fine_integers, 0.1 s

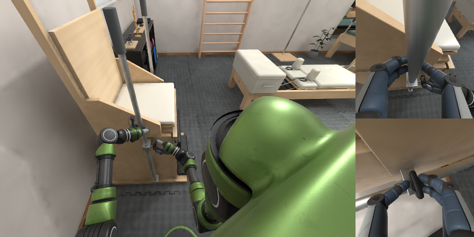R 572 -354 681, 88 28 -38, -39 -2 -92, 16, tips 0 -18 144, 12 15 146, -12 16 143. L 611 -314 866, 49 -65 -58, -80 -61 0, 18, tips 0 18 145, 12 -15 146, -12 -19 146. Camera 88 -62 1484, 48 -51 -71, -73 -69 0
57175,-35430,68072,-15806,12834,-7532,1630,0,-1787,14365,1151,1498,14617,-1151,1609,14284,61051,-31378,86556,22222,-11017,11476,1808,0,1827,14453,1152,-1525,14599,-1152,-1858,14595

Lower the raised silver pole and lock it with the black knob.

56963,-35357,68049,-15835,13001,-7485,881,0,-1886,14365,1152,1598,14617,-1152,1510,14284,60944,-31096,85940,22288,-11026,11366,671,0,1727,14453,1151,-1425,14599,-1151,-1758,14595
